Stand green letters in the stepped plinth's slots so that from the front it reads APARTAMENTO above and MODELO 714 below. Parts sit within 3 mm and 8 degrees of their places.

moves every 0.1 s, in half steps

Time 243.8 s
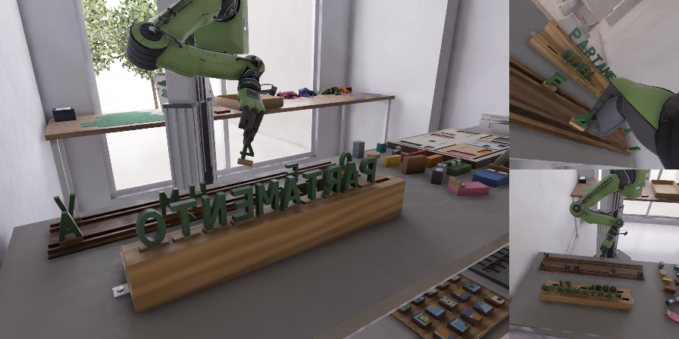C519 R495551456471593477524484404003t515533624i516557625m506543572r490540564e438490461

R415502443476520522500
R416502441475520521500
R417504437476518519500
R420506434477516518500
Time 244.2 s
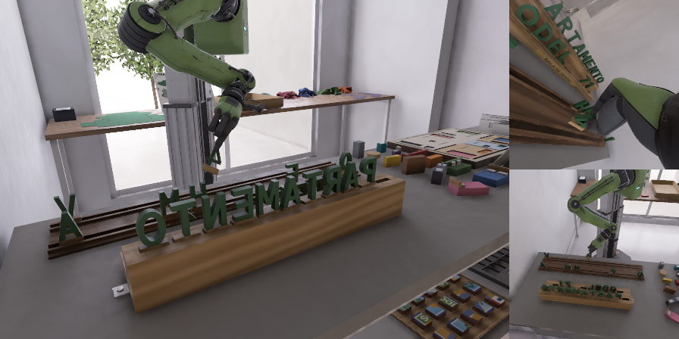C519 R476552442453582466514469406003t515533624i516557625m506543572r490540564e438481457

R421508432478514516500
R423510429478514513500
R425510426477512511500
R429510424480510507500
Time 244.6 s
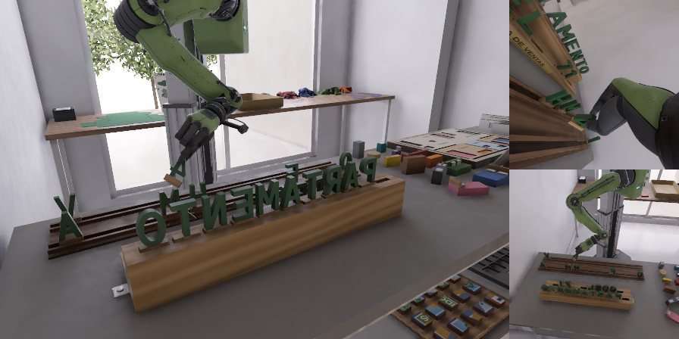C519 R459554426442570459508455411003t515533624i516557625m506543572r490540564e437476456

R435510420482508504500
R441512415486504499500
R447514409490502497500
R458516408494498491500
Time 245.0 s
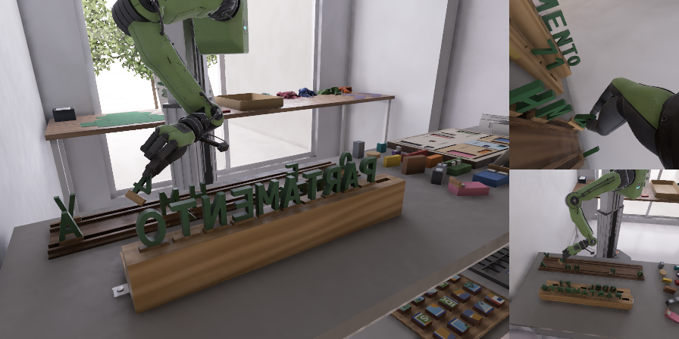C519 R445556407440565455505446416003t515533624i516557625m506543572r490540564e437474455

R467518409498496486500
R475518415503494485500
R482518423506492485500
R489514430509490484500
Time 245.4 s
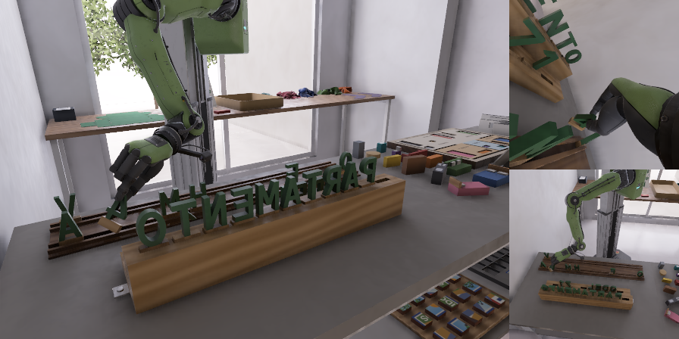C519 R439560388448572454502447415003t515533624i516557625m506543572r490540564e438473454

R493510435512490484500
R496504438513490485500
R497500443513490485500
R499496450515488486500
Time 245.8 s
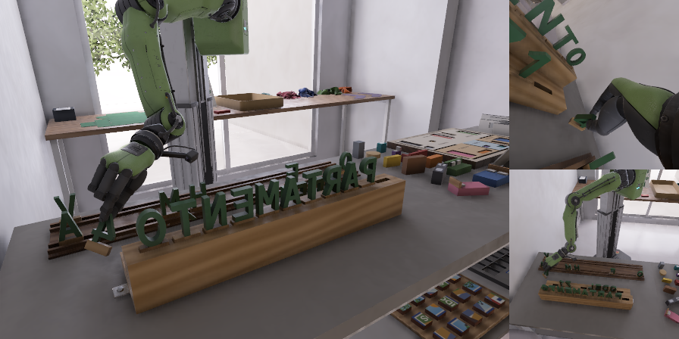C519 R439562374461581457503455411003t515533624i516557625m506543572r490540564e440472453

R500494453517488487500
R505490456515486489500
R507486460517486490500
R509482464517484490500
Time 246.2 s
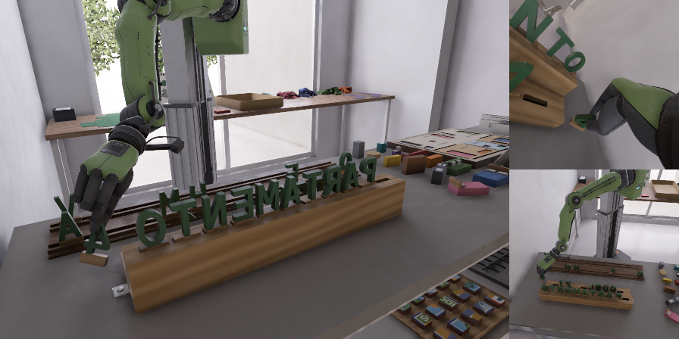C519 R439561365472589465509466406003t515533624i516557625m506543572r490540564e442470452

R512478469517484490500
R518478476519482491500
R521478481518480493500
R530480490520478493500
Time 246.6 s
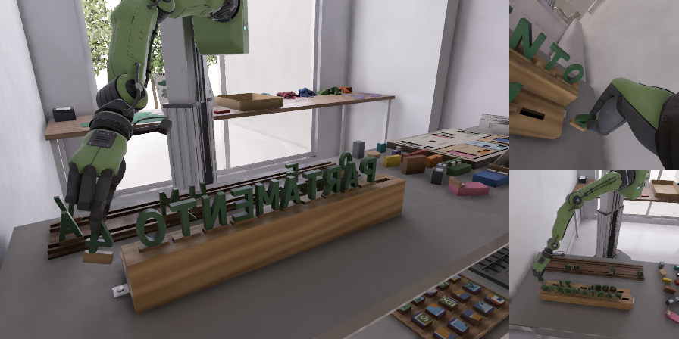C519 R443556359481595475520478404003t515533624i516557625m506543572r490540564e445469451

R537484500521478491500
R543488509523476489500
R549492518524474488500
R547494524521474488500
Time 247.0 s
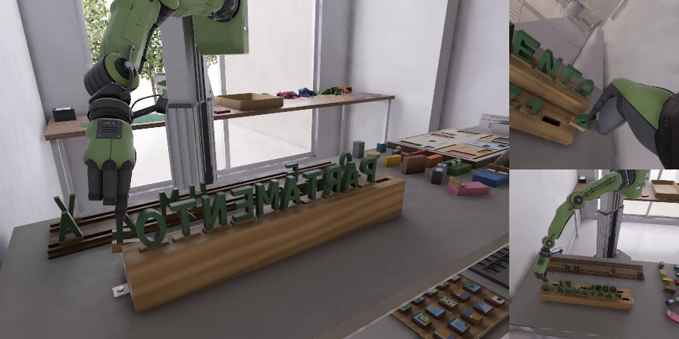C519 R451554361490599487534491406003t515533624i516557625m506543572r490540564e448469450

R542496523518478489500
R533496522513482489500
R527496517510486493500
R513498509
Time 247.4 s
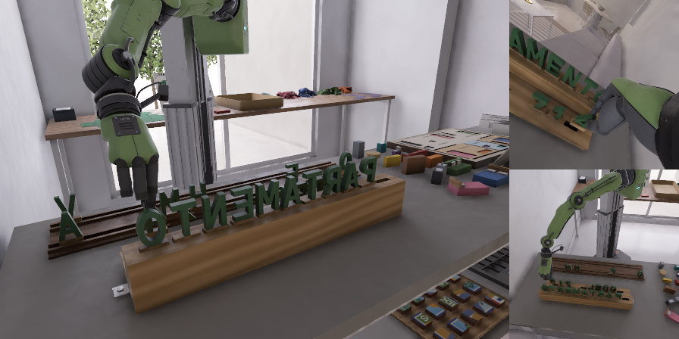C519 R460553366499600499548499412003t515533624i516557625m506543572r490540564e449469449

R505498504501498498500
hold
R499500502
hold
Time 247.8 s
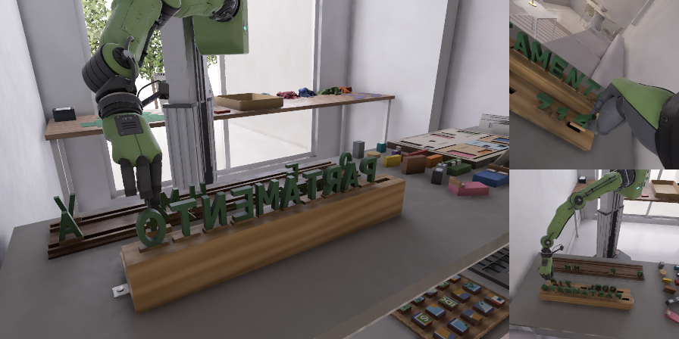C519 R461553367500600500550500413003t515533624i516557625m506543572r490540564e449469449

hold
R500504500
R500514500e500514500
R500522500e500522500
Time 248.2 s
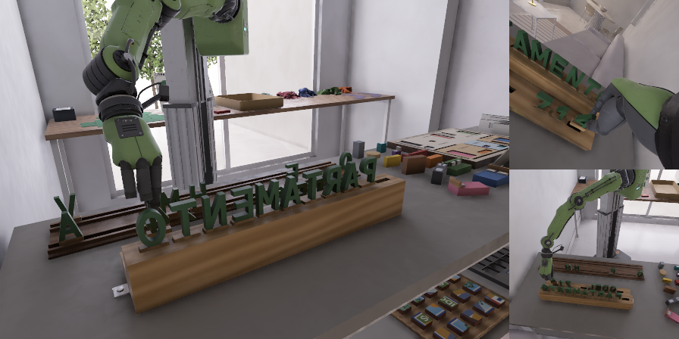C519 R461555367500600500549500413003t515533624i516557625m506543572r490540564e449471449

R500522500e500522500
R500512500e500512500
hold
hold
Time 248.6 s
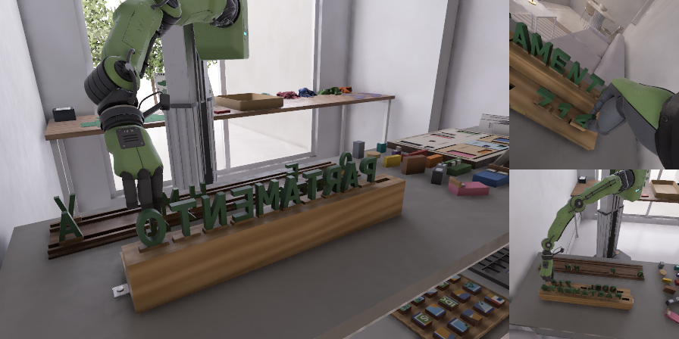C519 R461558367500600500549500413003t515533624i516557625m506543572r490540564e449474449

hold
hold
hold
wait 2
R500500500500502497500
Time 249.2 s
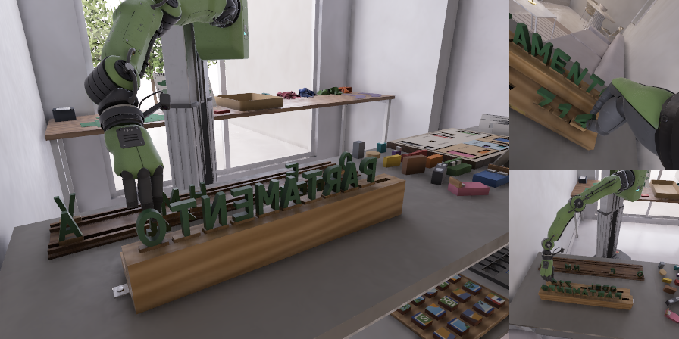C519 R461558367500600500549500413003t515533624i516557625m506543572r490540564e449473449

R501500498501504496500
R501500498501504496500
hold
hold
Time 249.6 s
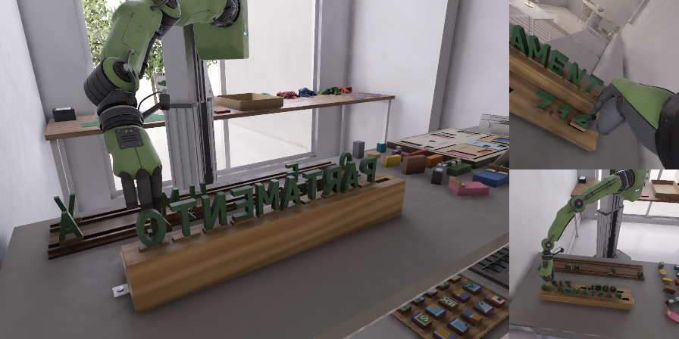C519 R461558366503600500547499412003t515533624i516557625m506543572r490540564e448474450

hold
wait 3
R500502500
R500514500e500514500
R500522500e500522500
